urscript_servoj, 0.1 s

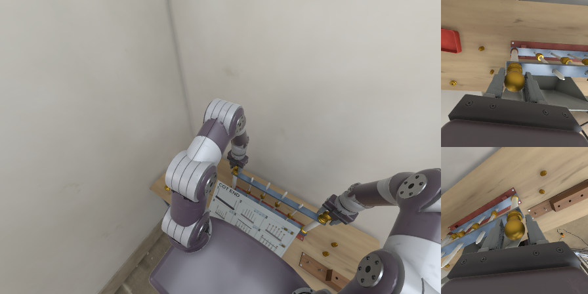R joints 7 30 24 101 0 25 -168, 433 -230 277, 0 0 -100, -33 -95 0, 46. L joints 5 23 37 93 0 27 168, 433 220 279, 0 0 -100, -13 -99 0, 40. Torso joints 866. Base. Camera 8 44 979, 55 36 -76, 55 -84 0
servoj([0.1148, 0.5269, 0.4129, 1.7689, 0.0046, 0.4317, -2.9288]) # right
rq_move(130) # right
servoj([0.0812, 0.3990, 0.6373, 1.6241, 0.0013, 0.4752, 2.9248]) # left
rq_move(146) # left
set_torso([0.866])
set_base([0.000, 0.000, 0.0000])

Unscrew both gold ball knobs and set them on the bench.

servoj([0.1172, 0.5280, 0.4129, 1.7685, 0.0023, 0.4330, -2.9219]) # right
rq_move(126) # right
servoj([0.0817, 0.4010, 0.6378, 1.6227, 0.0065, 0.4738, 2.9128]) # left
rq_move(126) # left
set_base([0.000, 0.000, 0.0001])
